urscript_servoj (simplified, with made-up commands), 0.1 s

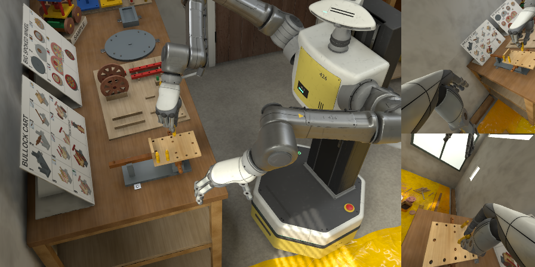R joints 120 57 -107 108 102 -34 28, 666 -54 176, 3 3 -100, 69 72 4, 1, tips 16 37 134, 18 61 135, 7 49 68, -11 47 60. L joints -52 146 70 78 128 -59 -4, 688 321 293, 0 0 -100, -86 52 0, 104, tips 9 10 133, 25 -112 135, 7 -113 135, -11 -113 131. Torso joints 541. Base. Camera 996 826 1174, -29 -60 -74, -88 47 -3
right: servoj([2.0996, 0.9949, -1.8611, 1.8852, 1.7797, -0.5974, 0.4912])
right: rq_move(252)
right: set_thumb([0.016, 0.037, 0.134])
right: set_index([0.018, 0.061, 0.135])
right: set_middle([0.007, 0.049, 0.068])
right: set_ring([-0.011, 0.047, 0.060])
left: servoj([-0.9135, 2.5453, 1.2135, 1.3571, 2.2349, -1.0377, -0.0702])
left: rq_move(0)
left: set_thumb([0.009, 0.010, 0.133])
left: set_index([0.025, -0.112, 0.135])
left: set_middle([0.007, -0.113, 0.135])
left: set_ring([-0.011, -0.113, 0.131])
set_torso([0.541])
set_base([0.000, 0.000, 0.0000])

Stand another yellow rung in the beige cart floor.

right: servoj([2.0933, 0.8694, -1.8524, 1.7934, 1.7513, -0.5801, 0.5550])
right: rq_move(255)
right: set_thumb([0.017, 0.046, 0.131])
right: set_index([0.019, 0.053, 0.132])
left: servoj([-0.9136, 2.5443, 1.2127, 1.3607, 2.2346, -1.0356, -0.0686])
set_torso([0.543])
